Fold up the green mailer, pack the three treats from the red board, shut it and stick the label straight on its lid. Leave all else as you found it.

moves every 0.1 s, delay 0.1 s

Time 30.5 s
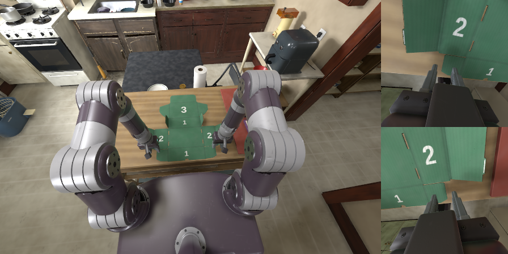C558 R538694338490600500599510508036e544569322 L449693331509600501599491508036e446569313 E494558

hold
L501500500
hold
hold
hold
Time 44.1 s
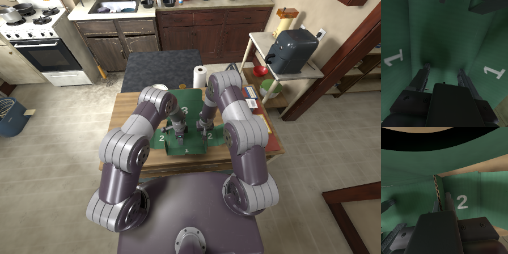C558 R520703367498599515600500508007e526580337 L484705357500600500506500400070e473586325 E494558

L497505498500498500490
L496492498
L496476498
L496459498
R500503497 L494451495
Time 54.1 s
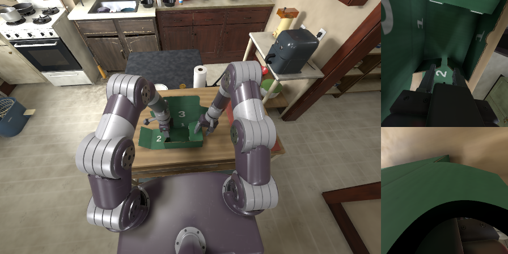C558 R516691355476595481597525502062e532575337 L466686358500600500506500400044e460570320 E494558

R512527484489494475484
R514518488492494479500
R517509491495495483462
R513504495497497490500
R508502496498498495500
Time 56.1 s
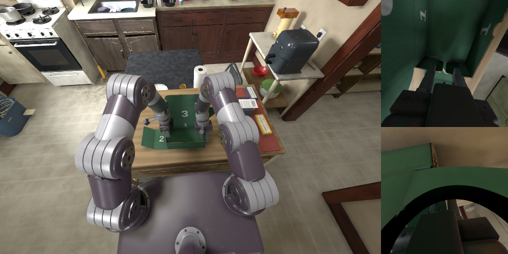C558 R522700350513593467599489509018e523585340 L466686358500600502506502400043e461570320 E494558

R503510496498496494507
R503512496498497496507
R502513496499497496507
R502512496498497497507
R502511495497498497507
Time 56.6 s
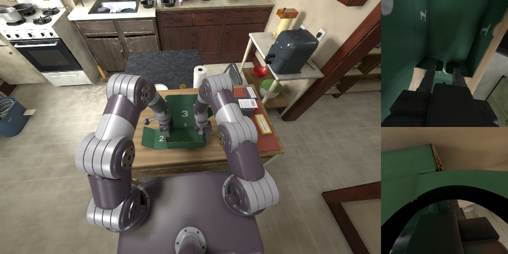C558 R522702351516594469598486510022e522586341 L466686359500600502506502400043e460570321 E494558

R502510495496498497500
hold
hold
R502511494495498497510
R502513494
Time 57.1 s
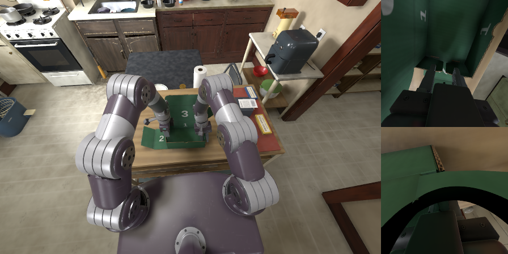C558 R522702351517594470598486510032e521586341 L466686359500600502506502400043e460570321 E494558

hold
hold
R502512493493498498500
hold
hold
R502507492
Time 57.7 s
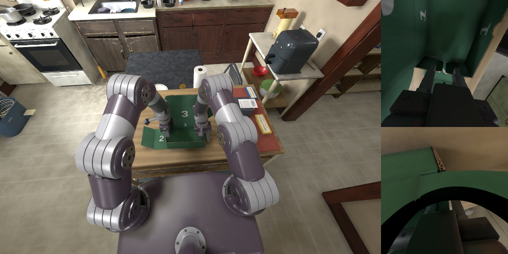C558 R522703352517594472598485510032e521586341 L466686359500600502506502400043e460570321 E494558

R502503492492498497496
R501503493
R501504493494499498496
hold
R502505494495498498496
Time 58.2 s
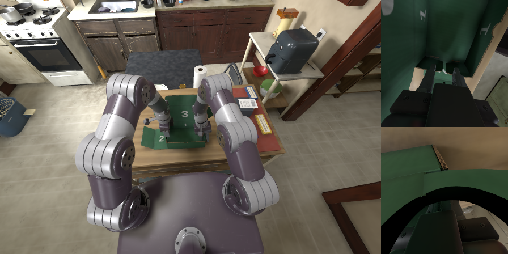C558 R522702351518594469598485511026e521586340 L466686358500600502506502400043e460570320 E494558

hold
R501505495496499499496
hold
R501505495496500499496
hold
R501505495496500499505
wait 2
R502503495496500498490
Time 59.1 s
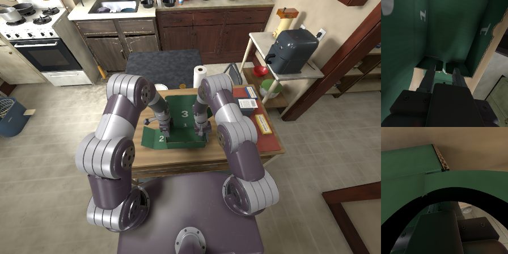C558 R522702351518594469598485512023e521586340 L466686358500600502506502400043e460570321 E494558

R502502495
R502501495496500497490
R502502495496499497490
R502504495496499496490
R502507495
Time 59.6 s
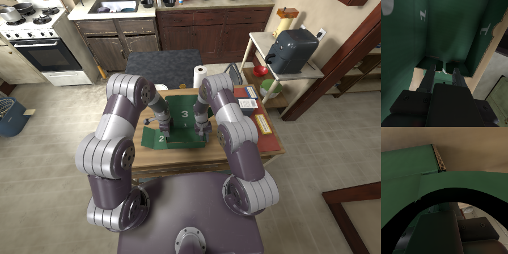C558 R522702351516594469599487511021e522586340 L466686358500600502506502400043e460570320 E494558

R502509495
R502511495
hold
hold
R503512495496498496507
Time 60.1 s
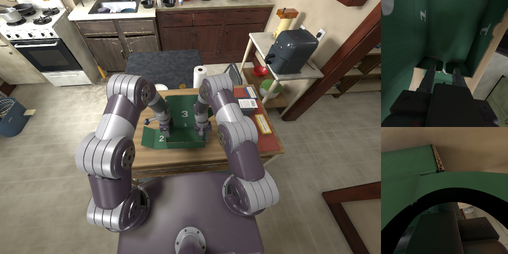C558 R522702351515594469599487510020e522586341 L466686359500600502506502400043e460570321 E494558

hold
R503512495
R502512495495498496507
hold
hold
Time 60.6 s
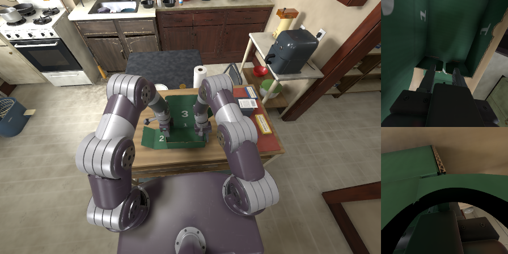C558 R522703352516594470598486510022e522587341 L466686359500600502506502400043e460570321 E494558

hold
hold
R502511494
R502512494
hold
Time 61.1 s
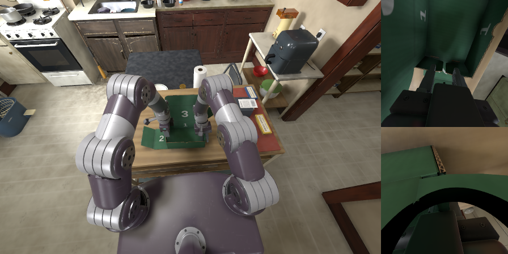C558 R522703352517594470598486510022e521587341 L466686359500600502506502400043e460570321 E494558

R502512494
hold
R502512494494498497510
R502512494494498497506
hold
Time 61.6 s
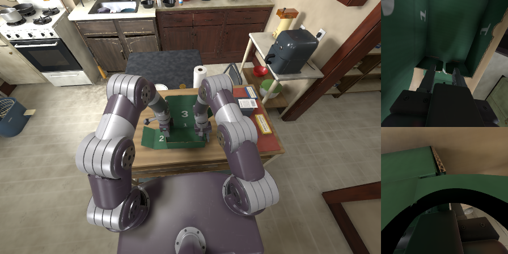C558 R522703352518594471598485511028e521587341 L465686359500600502506502400043e460570321 E494558

hold
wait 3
R501512493493499498504
hold
hold
R500512494494499499500
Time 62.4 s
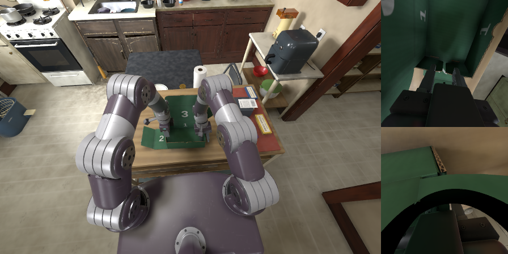C558 R522703352518594471598484511030e521587341 L466686359500600502506502400043e460570321 E494558

R500507497497499502500
R499502500502500504500
R498494504506501506500
R498486508509502508500
R498484509510502507500
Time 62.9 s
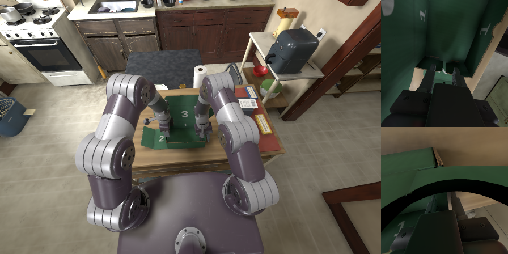C558 R522700353509598481599492509032e524580338 L466686358500600501506501400043e461570320 E494558

R498488506508501505500
R499493503504501503500
hold
hold
hold
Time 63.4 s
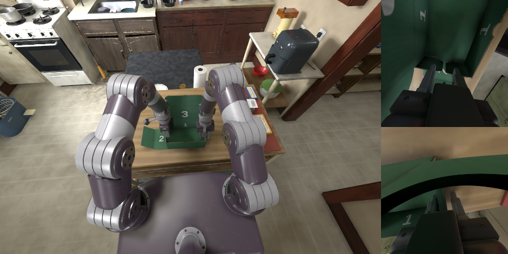C558 R521697355504599488600497507032e526576336 L466686358500600501506501400043e460570320 E494558

hold
hold
R500501499
hold
R500500499
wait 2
R499500497500501500500
R498499496500502500468
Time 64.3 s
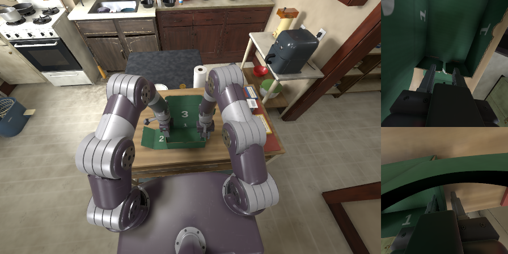C558 R521697354504599488600497506032e526576336 L466686358500600501506501400043e460570320 E494558

R499499497
hold
hold
hold
hold
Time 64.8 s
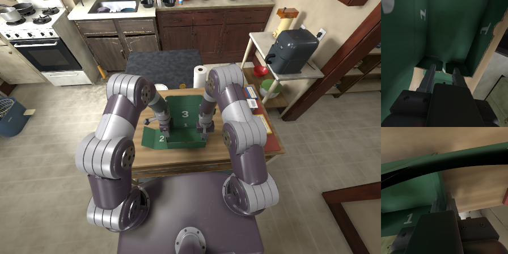C558 R521697354503599488600497505013e526575336 L466686358500600501506501400043e461570320 E494558

L498503498499499499460
L492493496499495498460
L484482495501489497470
R500500498 L476482492502479495500
L471488490502471492500
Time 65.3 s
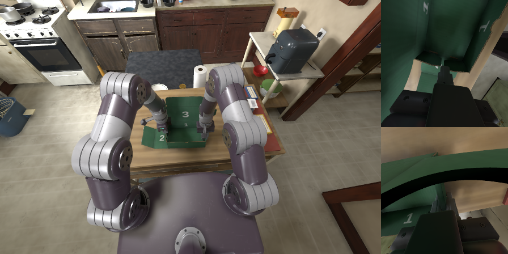C558 R521697353503599488600498504013e526575335 L461682356503600502519501402000e455565316 E494558

L468493491502468491500
L467496493501467491500
L465500496499468490500
L464503499497468490500
L464505500495468490500
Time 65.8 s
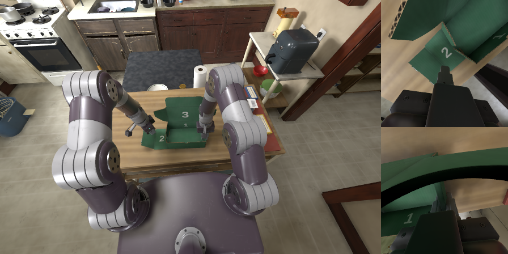C558 R521697353503599488600498505013e526575335 L443679353518598509571493430000e438564313 E494558

L464506501495469489500
L464506501495469489500
L465508501495469489500
L475518502494473488500
L488528502493480487500
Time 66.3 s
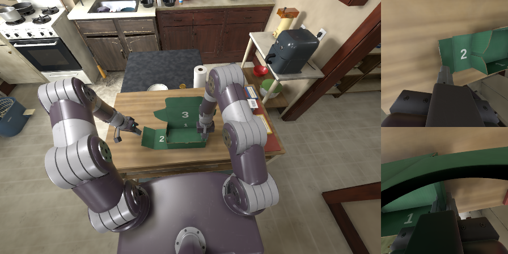C558 R521697353503599488600498505013e526575335 L423684354533593515594470483000e420573314 E494558

L501530501493489489500
L510526500495497492500
L509515499
hold
hold
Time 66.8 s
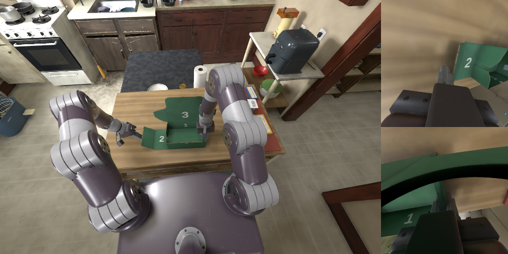C558 R521697353503599488600498505013e527575335 L424696354545589511589455500000e416585318 E494558

L501499499
hold
hold
L514511500498500500500
L527522500496500500500
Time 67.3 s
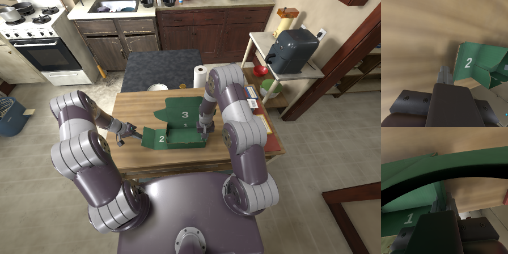C558 R521697353503599488600498505013e527575335 L427698355545589510589455500000e417586320 E494558

L532518501
L534512499
L523505501
L513498500
L507494499500499499500
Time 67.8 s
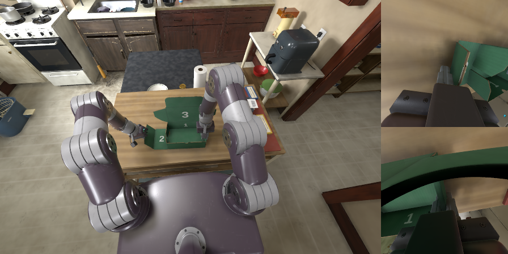C558 R521697353503599488600498505013e526575335 L439704355545589508589455501000e424589323 E494558

L505489499500500497500
L506483499501500496500
L509478499501500496500
L515474500500501495500
L518473500500501495540
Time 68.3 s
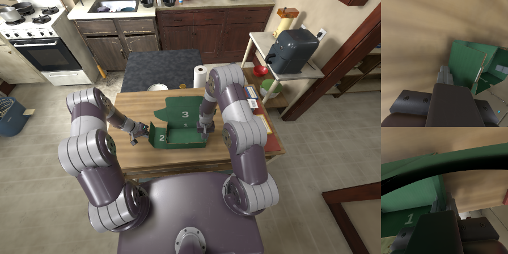C558 R521697353503599488600498505013e527575335 L443694355550586509586450501000e426583321 E494558

L513482500500500497540
L507494499500500498540
L503500499500500499526
hold
hold
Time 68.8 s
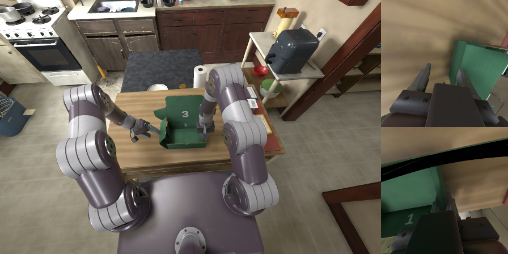C558 R521697353503599488600498505013e526575335 L446690356553584509585447501066e427580321 E494558

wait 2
L520496499501500499500
L539492499502500497497
L542493499500501499500
L536495500497501502497
L533496501494500504500
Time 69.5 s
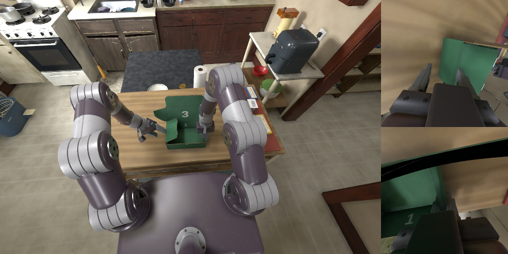C558 R521697353503599488600498505013e527575336 L462686356554584508584446501062e437576321 E494558

L532500500492500507500
L521504495490500513500
L509509488487501519500
L500515483485503522497
L496521482484504524500
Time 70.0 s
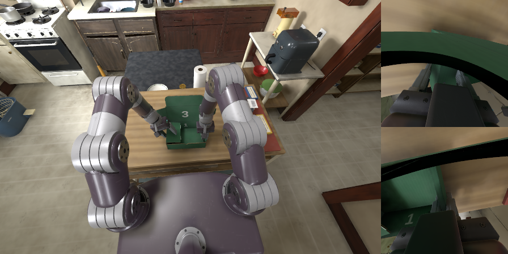C558 R521697353503599488600498505013e526575335 L471689353534594490594467508059e453575325 E494558

L493525482484505524491
L491525483486506523478
L487518486489506520500
L485508491494505516463
L489503494497503509500
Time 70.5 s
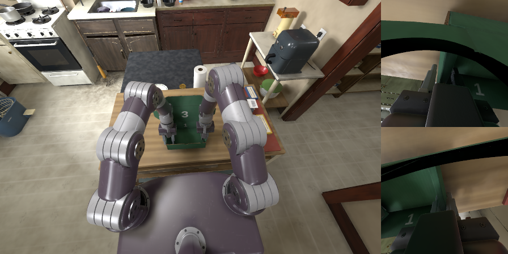C558 R521697353503599488600498506013e526575335 L466700345493594465600508501028e464587330 E494558

hold
hold
L498501496498502504500
hold
hold
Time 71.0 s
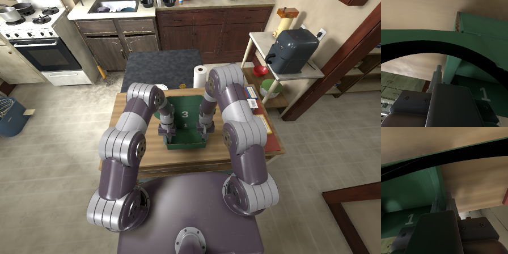C558 R521697353503599488600498505013e526575335 L465700346492593465600509502017e464587331 E494558

hold
L498504497498503505507
L498508497
L498511497
L499513498499502503507
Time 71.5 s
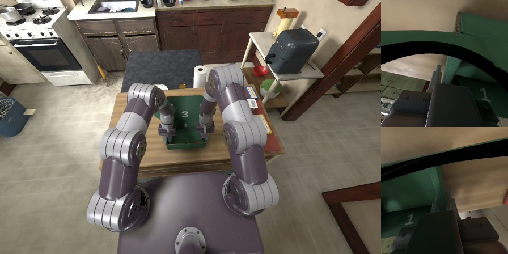C558 R521697353503599488600498505013e526575336 L465701346491593465599511501019e464588331 E494558

L499514497
L499513496496501502507
hold
hold
L500511495
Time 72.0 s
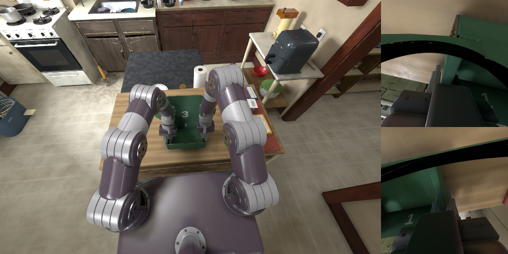C558 R521697354503599488600498505013e526575337 L465703348489594468599512501020e465589332 E494558

L500512495
hold
hold
hold
hold
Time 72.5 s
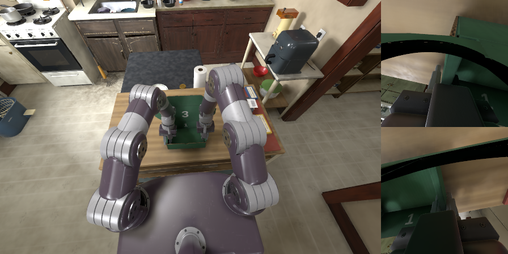C558 R521697354503599488600498505013e526575337 L465703348489595470599512501020e465589332 E494558

hold
L500511494493500502490
L500512494
hold
L499512494493500503513
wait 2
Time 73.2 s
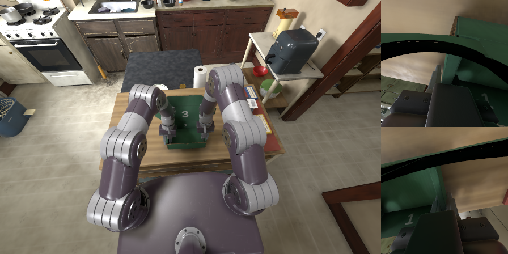C558 R521697354503599488600498505013e526575337 L464703348489595470599512500030e465589332 E494558

hold
hold
hold
L501509494493500500500
L501497498497499497500
L502483503502498495500
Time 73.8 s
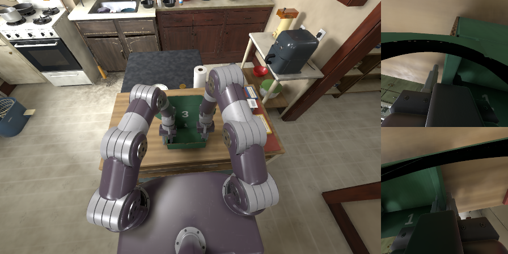C558 R521697354503599488600498505013e526575336 L465703348489595470599512501031e465588331 E494558

L502472507506498494500
L501471506507499495500
L500482502504499497500
hold
hold
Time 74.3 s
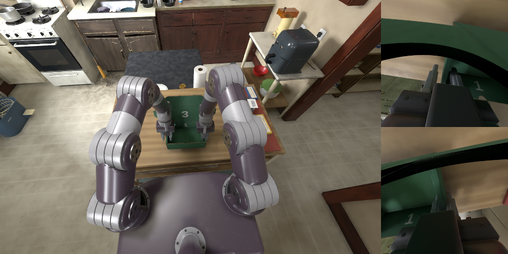C558 R521697353503599488600498505013e526575335 L465692350497598480600504504032e462576326 E494558

L500500500
R500500499500500499505 L500497500501500500500
L499485502504500499500
L497472505507500497500
L486467503509501496500
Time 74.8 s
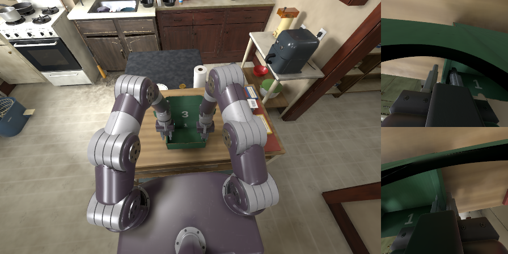C558 R521697353503599488600498505013e526575335 L465688351498599483600502504032e460571322 E494558

R502500499 L473468498510503495500
R512500503500499499500 L463474493509504495500
R523500508 L457482489507504495496
R532500513500499499505 L455488488504505495500
R538500515501498499500 L454492489503505496500
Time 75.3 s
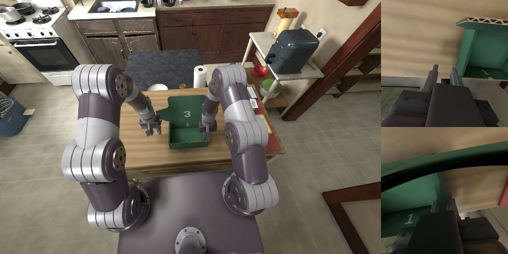C558 R530697357503599488600497507014e533576337 L445673348509600500600491497032e445557312 E494558

R540500515 L453496489502504497500
R538500515501499499500 L452497489501503497500
R532500512501499499500 L451498490500503497500
R524500508 L452499490500504497496
R513500505 L460499491500503498500
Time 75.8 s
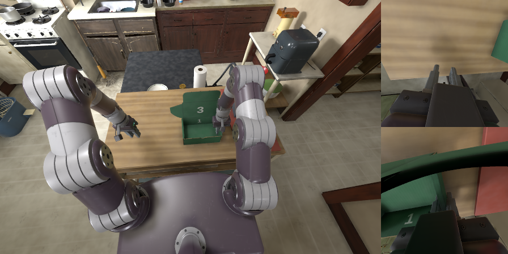C558 R547697363503599488600498509014e546578339 L421672343515599502598485490024e427558307 E494558

R504500501500499499526 L470499493500502499496
L484500496
L495500498500500501496
hold
R501497499 L501499499500500500496
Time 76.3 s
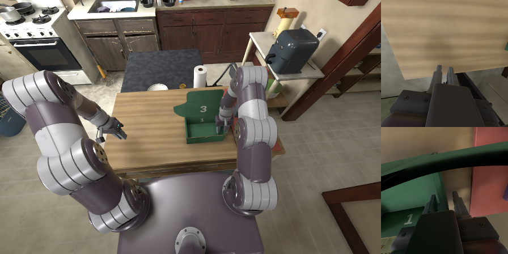C558 R549697364504599488599497510040e546578339 L411672341517599501598483488016e422559305 E494558

R502483499502500500500 L501499499
R502469498504499500500 L500500499500500500497
R501463497504495501500
R501464497504490501500 L501499498500500500497
R500473497503486501500 L501499499
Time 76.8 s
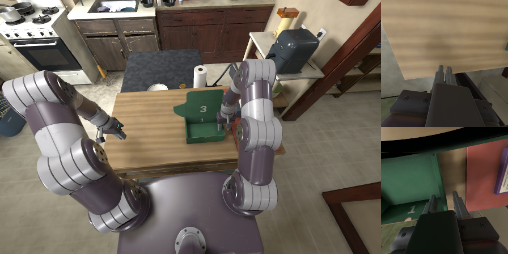C558 R550684364504600494599497515040e547565331 L411672341517598501598483488000e422559306 E494558

R499482497503483501500
R499487498503482501500
R499488497502483501500
R499489497501486501500
R500491498502490501500
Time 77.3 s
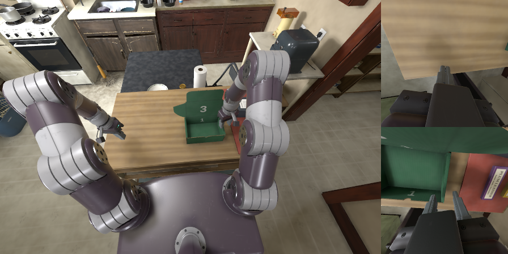C558 R549675362503600500590497544040e546558325 L411672341517598501598483488000e422559306 E494558

R500496498501494500500
hold
hold
hold
hold
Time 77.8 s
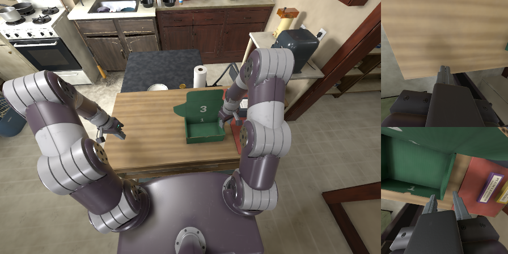C558 R549674362503600502586496551040e546557325 L411672341517598501598483488000e422559306 E494558

hold
R501498498
L501498498
hold
L500499499
hold
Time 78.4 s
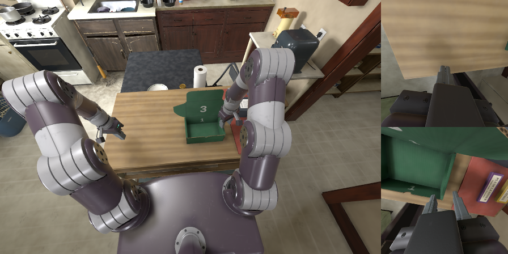C558 R549673362503600502586496551040e546557324 L411672341517598501598483488000e422559306 E494558

hold
B500497500
B501487500
B502474500
B504461500
B504450499
